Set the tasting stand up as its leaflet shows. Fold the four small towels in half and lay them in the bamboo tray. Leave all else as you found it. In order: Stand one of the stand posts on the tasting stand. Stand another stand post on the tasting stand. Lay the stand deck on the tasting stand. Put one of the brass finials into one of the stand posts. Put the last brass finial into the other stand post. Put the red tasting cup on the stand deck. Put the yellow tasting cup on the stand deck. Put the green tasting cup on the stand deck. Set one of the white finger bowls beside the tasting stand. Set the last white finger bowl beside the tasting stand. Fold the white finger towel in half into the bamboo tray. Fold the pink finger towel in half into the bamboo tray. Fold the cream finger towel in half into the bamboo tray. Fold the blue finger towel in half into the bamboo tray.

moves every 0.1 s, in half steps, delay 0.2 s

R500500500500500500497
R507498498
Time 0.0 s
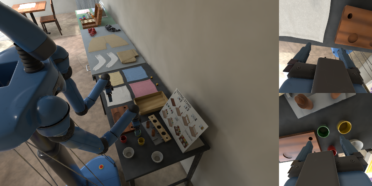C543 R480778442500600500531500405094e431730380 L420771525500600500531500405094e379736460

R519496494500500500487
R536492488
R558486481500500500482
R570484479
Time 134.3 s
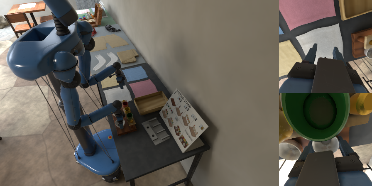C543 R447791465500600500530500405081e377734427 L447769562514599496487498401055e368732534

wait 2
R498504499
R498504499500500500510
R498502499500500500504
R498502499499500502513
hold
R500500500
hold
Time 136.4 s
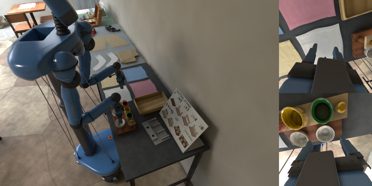C543 R447770465500600500530500405094e380735429 L447769562514599496487498401055e368732534

hold
hold
B499502501
B494506502
B488512505
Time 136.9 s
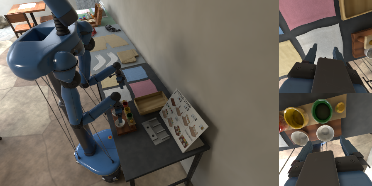C543 R447770465500600500530500405094e381735429 L447769562514599496487498401055e368732534

B482518507
B477523509
B472526511
B469529513
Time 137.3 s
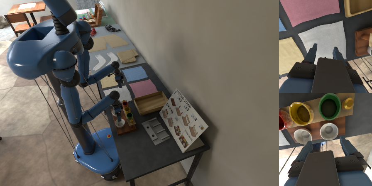C543 R442770472499600500532500405094e374735437 L441769568514599497489498401055e360732541

B467531513
B467532513
B468531513
B470529513
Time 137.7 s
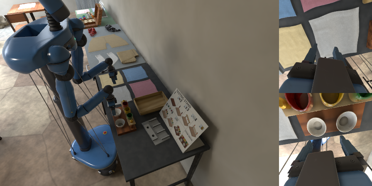C543 R428770488500600499536500407094e362735450 L423769585514599497493498400055e343732554

B474526511
B478522509
B483517507
B489511505
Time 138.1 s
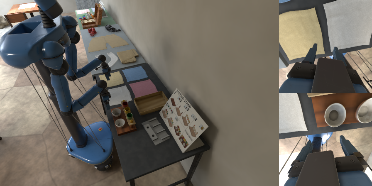C543 R414769503500600499539499408094e351735461 L406769599514599497496498400055e329732565

B495505502
hold
hold
hold
